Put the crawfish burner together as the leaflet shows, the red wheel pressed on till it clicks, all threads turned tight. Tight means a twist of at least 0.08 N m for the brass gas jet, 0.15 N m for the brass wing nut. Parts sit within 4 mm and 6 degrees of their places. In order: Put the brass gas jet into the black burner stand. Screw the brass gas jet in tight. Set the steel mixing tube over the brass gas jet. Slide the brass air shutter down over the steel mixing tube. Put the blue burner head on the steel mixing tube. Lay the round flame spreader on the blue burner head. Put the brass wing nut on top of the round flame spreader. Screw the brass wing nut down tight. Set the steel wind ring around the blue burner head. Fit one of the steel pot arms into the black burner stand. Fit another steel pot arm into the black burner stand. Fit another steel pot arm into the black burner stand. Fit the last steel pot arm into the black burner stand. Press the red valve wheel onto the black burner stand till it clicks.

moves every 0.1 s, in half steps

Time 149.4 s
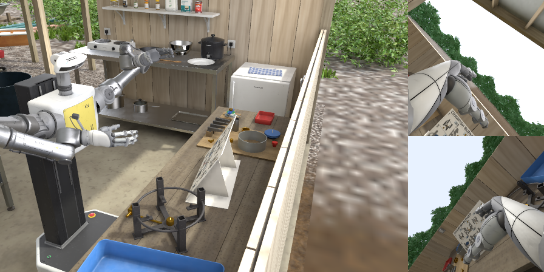C527 R426655566568503574574502432104t509490633i525612635m507613635r489613631e315621497 L454602666555490417422529445103t509510633i525388635m507387635r489387631e409640774

R498498500 L498498502
R498494500 L498494502
R498482502e502484500 L498482500e500482500
R496468501e504466501 L496468499e500466500
R496454501e502454500 L496454501e498454500
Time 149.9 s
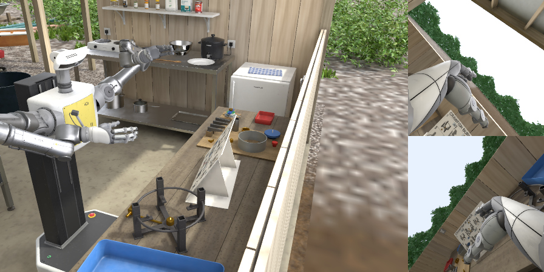C527 R426651566568503574574502432104t509490633i525612635m507613635r489613631e315618497 L454597666555490417422529445103t509510633i525388635m507387635r489387631e409637774

R498444500e496456501 L496446501e496448499
R498446500e496456501 L498446502e496448499
R498452500e500456500 L498450500e498454500
R498458502e504456501 L498456500e500458500
R498460502e504458501 L496462501e500460500
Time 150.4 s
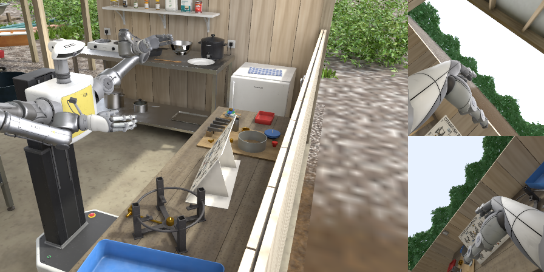C527 R426638566568503574574502432104t509490633i525612635m507613635r489613631e314606497 L454584666555490417422529445103t509510633i525388635m507387635r489387631e409624774

R498458502e502458500 L498460502e500460500
R496458499e502458500 L496458501e500460500
R496462499e504456501 L496460501e502460500
R498470500e512456500 L498470500e504466501
R498484502e512472500 L498484500
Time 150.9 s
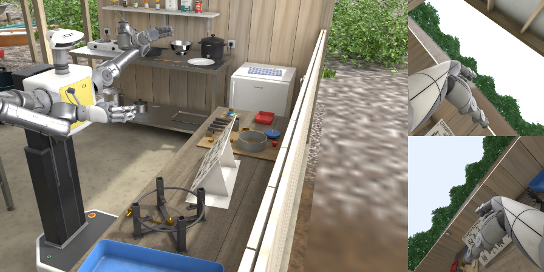C527 R426628566568503574574502432104t509490633i525612635m507613635r489613631e315595497 L453575666555490417422529445103t509510633i525388635m507387635r489387631e409614774

Re506492501
hold
hold
hold
hold
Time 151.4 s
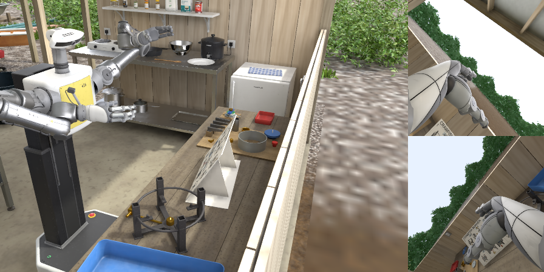C527 R426628566568503574574502432104t509490633i525612635m507613635r489613631e315594497 L453575666555490417422529445103t509510633i525388635m507387635r489387631e409613774

B503496501
B508489503
B515479506
B521470509
B527462511
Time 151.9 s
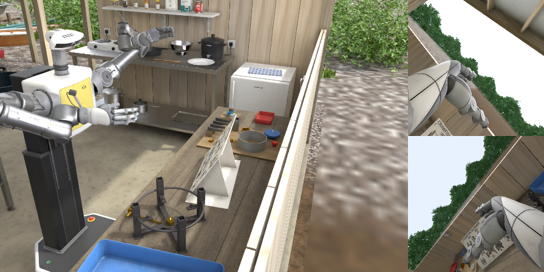C527 R431628557566503575575502434104t509490633i525612635m507613635r489613631e320594487 L456575658557490418423529443103t509510633i525388635m507387635r489387631e409612766

B532456513
B536451515
B538448516
B540446516
B540445516
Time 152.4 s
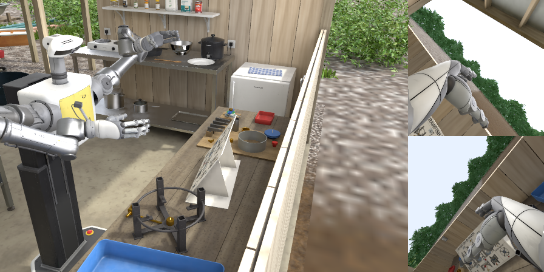C527 R445628530562503579578502438104t509490633i525612635m507613635r489613631e338594456 L464575632561490421426529439103t509510633i525388635m507387635r489387631e412613739

B538447516
B536451515
B532456513
B527462512
B522470509
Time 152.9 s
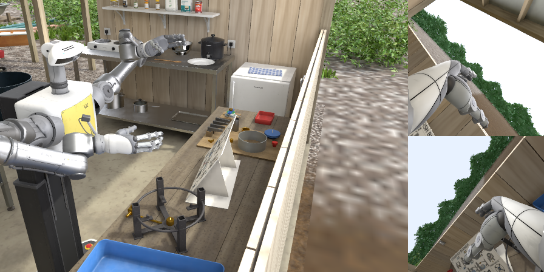C527 R458629507558503582582502442104t509490633i525612635m507613635r489613631e355594427 L473575609565490425429529435103t509510633i525388635m507387635r489387631e415613714

B516478506
B509487504
hold
hold
hold
